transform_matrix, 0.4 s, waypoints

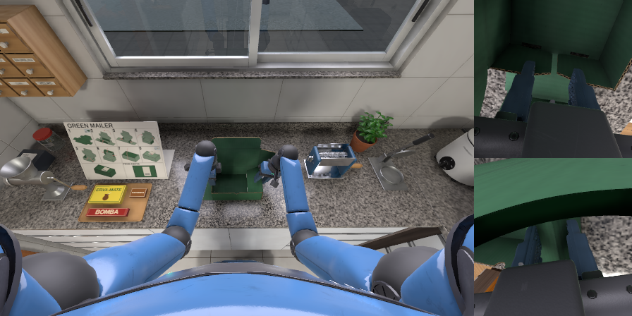R 504 -116 76, 0 39 -92, 0 -92 -39, 32. L 510 107 85, 2 0 -100, -100 -1 -2, 41. Base. Head -1 56. Camera 96 -2 851, 57 -1 -82, -1 -100 0
right matrix: 1.000 0.004 0.003 0.504 0.002 -0.920 0.393 -0.116 0.004 -0.393 -0.920 0.076; gripper: 0.032
left matrix: 0.008 -1.000 0.017 0.510 -1.000 -0.008 -0.001 0.107 0.002 -0.017 -1.000 0.085; gripper: 0.041
base: 0.000 0.000 0.000
head: -0.014 0.969

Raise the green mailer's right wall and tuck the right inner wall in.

right matrix: 0.999 0.012 0.037 0.509 0.006 -0.988 0.152 -0.117 0.039 -0.152 -0.988 0.057; gripper: 0.018
left matrix: 0.004 -1.000 0.001 0.511 -1.000 -0.004 -0.004 0.108 0.004 -0.001 -1.000 0.073; gripper: 0.042
